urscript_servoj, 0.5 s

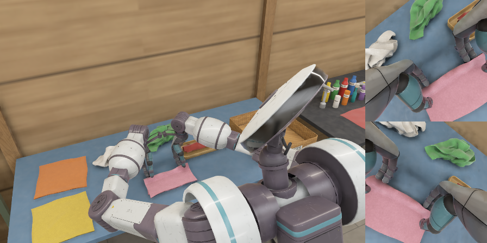R joints 80 13 -56 69 49 -97 43, 782 9 848, -56 0 -83, 83 -1 -56, 36, tips 21 30 153, 30 86 155, 6 86 155. L joints 79 30 -54 75 56 -94 34, 782 186 848, -56 -1 -83, -83 0 56, 35, tips 21 -30 153, 30 -86 154, 6 -86 155. Torso joints 482. Base. Camera -342 420 1898, 78 -30 -55, -38 -92 -4
servoj([1.3997, 0.2246, -0.9751, 1.1986, 0.8487, -1.6978, 0.7459]) # right
rq_move(178) # right
set_thumb([0.021, 0.030, 0.153]) # right
set_index([0.030, 0.086, 0.155]) # right
set_middle([0.006, 0.086, 0.155]) # right
servoj([1.3711, 0.5266, -0.9498, 1.3075, 0.9795, -1.6393, 0.5864]) # left
rq_move(179) # left
set_thumb([0.021, -0.030, 0.153]) # left
set_index([0.030, -0.086, 0.154]) # left
set_middle([0.006, -0.086, 0.155]) # left
set_torso([0.482])
set_base([0.000, 0.000, 0.0000])

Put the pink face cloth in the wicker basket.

servoj([1.3937, 0.2596, -0.9747, 1.2896, 0.7943, -1.6502, 0.7801]) # right
rq_move(179) # right
set_index([0.030, 0.086, 0.154]) # right
set_middle([0.006, 0.087, 0.155]) # right
servoj([1.3724, 0.5699, -0.9598, 1.3950, 0.9303, -1.5675, 0.6278]) # left
rq_move(180) # left
set_index([0.030, -0.085, 0.154]) # left
